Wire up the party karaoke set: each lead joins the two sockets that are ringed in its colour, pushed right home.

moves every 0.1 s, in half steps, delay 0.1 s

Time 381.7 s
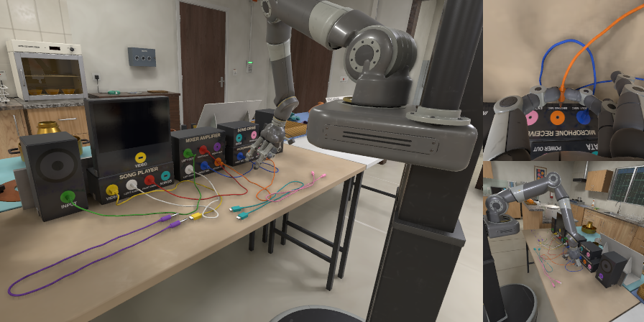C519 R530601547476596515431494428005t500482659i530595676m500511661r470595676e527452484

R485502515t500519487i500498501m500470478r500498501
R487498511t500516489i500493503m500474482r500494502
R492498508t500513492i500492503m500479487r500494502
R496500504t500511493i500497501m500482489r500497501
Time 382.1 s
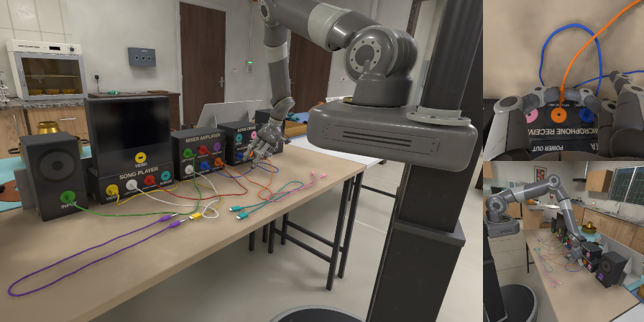C519 R528601550476596515431494428005t500482659i530592677m500511661r470592677e526455484

Ri500502499r500501499
Ri500505498r500503499
hold
Ri500503499r500503499
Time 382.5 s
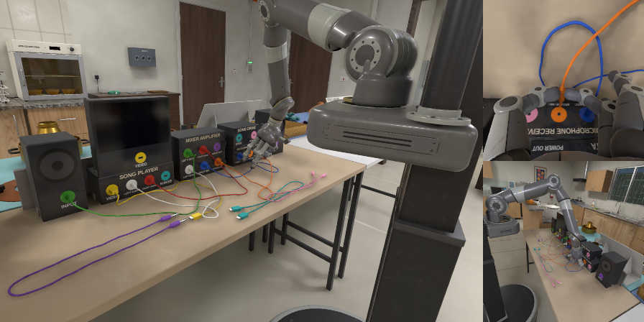C519 R527601551476596515431494428006t500482659i530591678m500511661r470591677e526455484

hold
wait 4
R496498504500500498500
R493496510
R487496515
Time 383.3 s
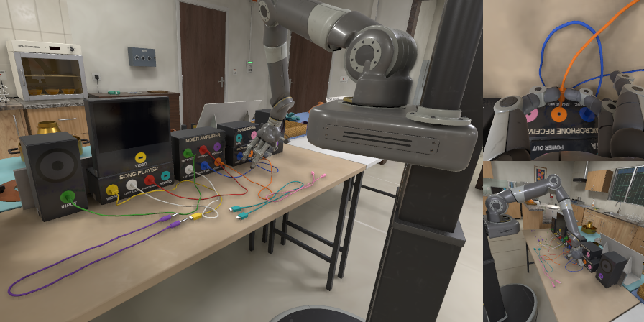C519 R527601551477596516431495428006t500482659i530593677m500511661r470593677e525455484

R485496519
R487498515
R491498511
R494498506
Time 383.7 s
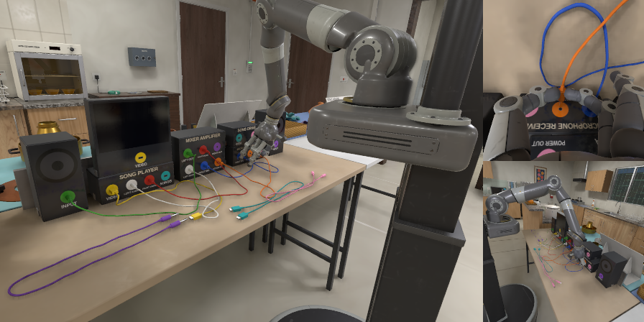C519 R524600554477596515431495428006t500482659i530593677m500511661r470593677e524457484

R494500504
R494500504
R492500506
R494500506
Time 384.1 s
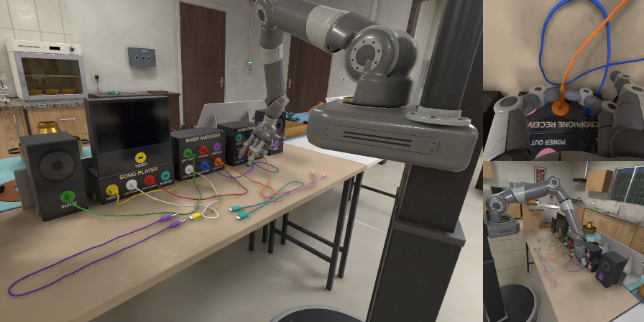C519 R523600556477596515431495428006t500482659i530593677m500511661r470593677e524457484

R494500506
R494500506
R492500506
R492500508500498500500
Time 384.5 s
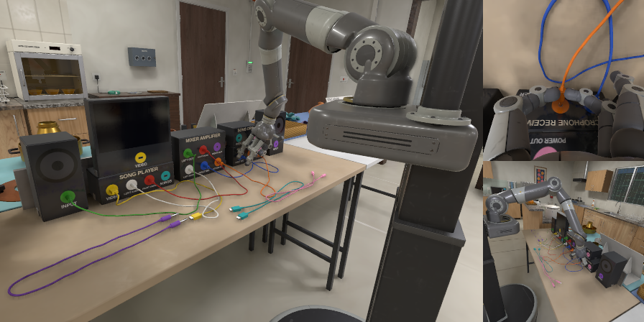C519 R521600557477596515431495428006t500482659i530593677m500511661r470593677e523458484

R494498508500496500500
R496498508500496500500t500514491i500501499m500479486r500501499
Rt500516490m500476483
Rt500518488m500473480
